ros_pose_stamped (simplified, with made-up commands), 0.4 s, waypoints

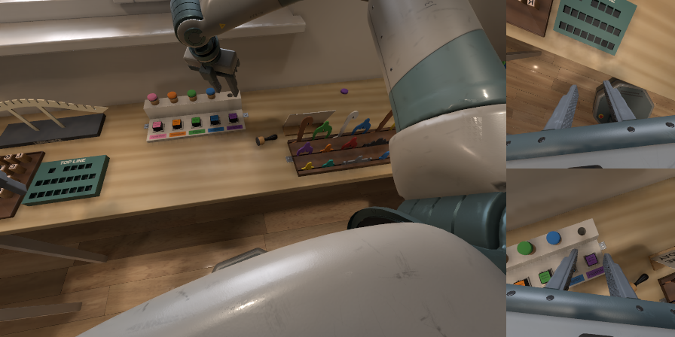R 664 -138 146, 34 -27 -90, -64 -77 -1, 50. L 445 398 186, 0 0 -100, 32 -95 0, 50. Base. Camera 119 -23 547, 49 -19 -85, -35 -94 0
right_pose: {position: {x: 0.6640, y: -0.1385, z: 0.1458}, orientation: {x: 0.916, y: -0.333, z: 0.210, w: 0.072}}
right_gripper: {position: 0.0498}
left_pose: {position: {x: 0.4447, y: 0.3978, z: 0.1864}, orientation: {x: 0.987, y: 0.161, z: 0.001, w: 0.001}}
left_gripper: {position: 0.0497}
base: {forward: 0.0000, left: 0.0000, turn_left: 0.000}

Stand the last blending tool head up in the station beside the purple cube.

right_pose: {position: {x: 0.5625, y: -0.1831, z: 0.0984}, orientation: {x: 0.757, y: -0.579, z: 0.242, w: 0.182}}
left_pose: {position: {x: 0.4452, y: 0.3980, z: 0.1860}, orientation: {x: 0.987, y: 0.161, z: 0.004, w: 0.000}}
base: {forward: 0.0010, left: 0.0002, turn_left: 0.000}
